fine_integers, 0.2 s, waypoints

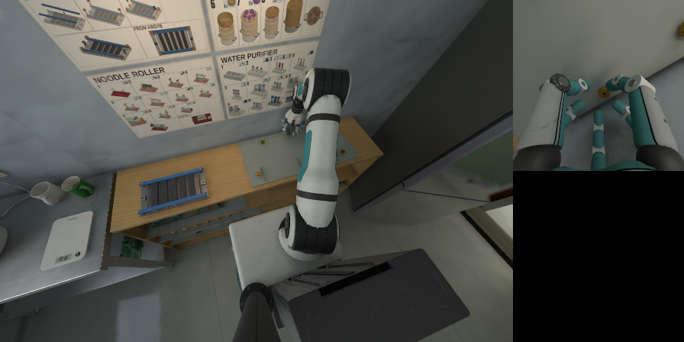R 650 -253 873, 4 0 -100, 100 0 4, 48, tips 0 -32 147, 30 -10 147, 19 26 146, -18 26 146, -30 -10 147. Base. Camera 8 165 1631, 49 -15 -86, -30 -96 0
65046,-25259,87278,22004,22029,496,4782,0,-3222,14680,3043,-968,14655,1887,2575,14637,-1835,2573,14620,-3017,-975,14655,0,0,0

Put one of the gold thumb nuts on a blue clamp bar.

66106,-25230,84990,21471,21499,1511,4801,0,-3181,14609,2998,-989,14664,1929,2594,14650,-1846,2606,14631,-3086,-982,14666,5,4,0
